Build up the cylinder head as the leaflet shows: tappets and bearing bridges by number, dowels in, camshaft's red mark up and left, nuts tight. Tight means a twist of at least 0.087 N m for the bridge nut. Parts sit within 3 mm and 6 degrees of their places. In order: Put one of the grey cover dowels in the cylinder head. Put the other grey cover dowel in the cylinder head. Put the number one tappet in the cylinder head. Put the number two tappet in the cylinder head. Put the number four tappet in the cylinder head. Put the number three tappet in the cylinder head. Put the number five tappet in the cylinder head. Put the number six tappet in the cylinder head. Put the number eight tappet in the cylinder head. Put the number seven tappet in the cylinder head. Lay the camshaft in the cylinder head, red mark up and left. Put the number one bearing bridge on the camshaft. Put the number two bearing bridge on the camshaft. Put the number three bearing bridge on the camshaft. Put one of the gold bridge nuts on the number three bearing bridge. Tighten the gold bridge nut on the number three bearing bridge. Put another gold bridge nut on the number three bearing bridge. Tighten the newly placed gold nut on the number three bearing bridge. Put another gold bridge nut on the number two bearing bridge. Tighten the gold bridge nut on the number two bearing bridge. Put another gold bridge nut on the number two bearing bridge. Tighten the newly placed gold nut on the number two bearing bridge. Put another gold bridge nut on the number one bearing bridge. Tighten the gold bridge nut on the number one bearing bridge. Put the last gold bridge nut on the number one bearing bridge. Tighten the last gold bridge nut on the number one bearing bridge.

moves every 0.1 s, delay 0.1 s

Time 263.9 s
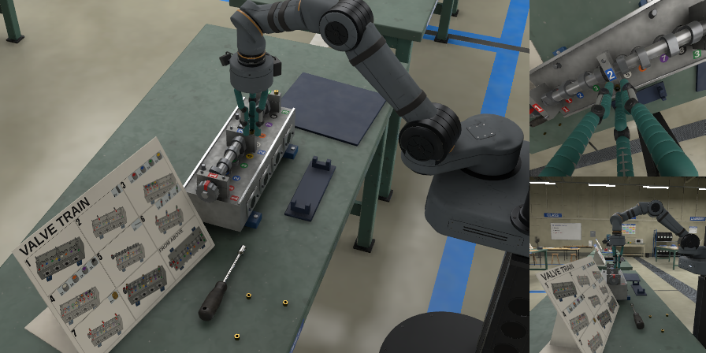C542 R491789619500600500500500600016e540699591

R500499500500457500500
R500500500500448500500
R500500500500444500500
R500500500500443500500
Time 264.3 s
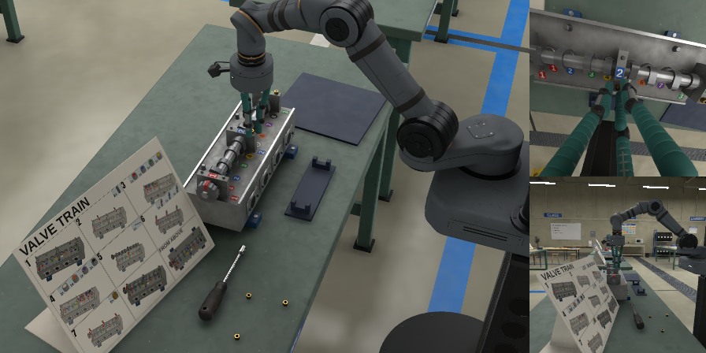C542 R491789619501600500429500570016e540696592

R500500500500443500500
R500500500499444500500
R500500500499444499500
R500500501500444500500
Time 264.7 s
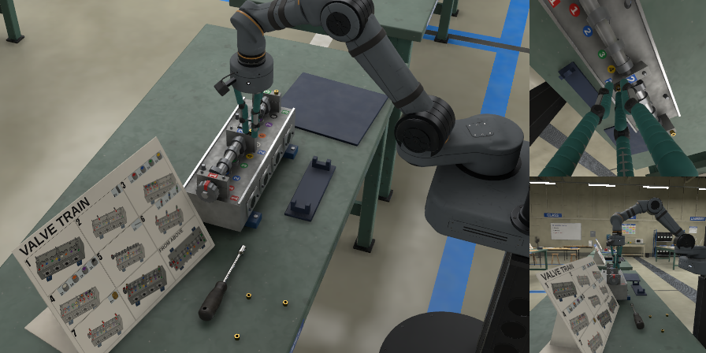C542 R491788619501600500400501491016e541695595

R500500500500443500500
R500500500499443500500
R500500500499444500500
R500500500500444500500e501499502
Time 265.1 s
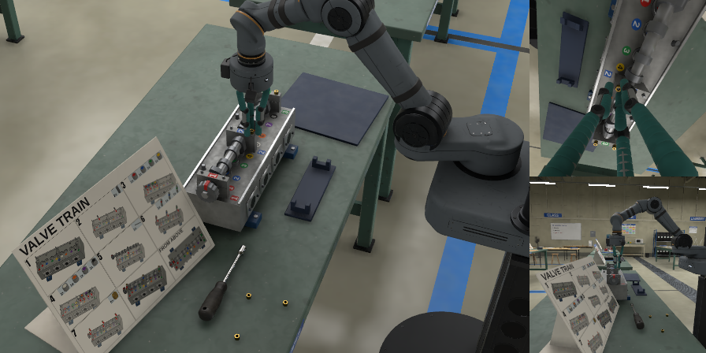C542 R491789619500600500443500418016e541693597

R500500500500444500500
R500500499500444499500
R500500501500444499500
R500500501499443500500
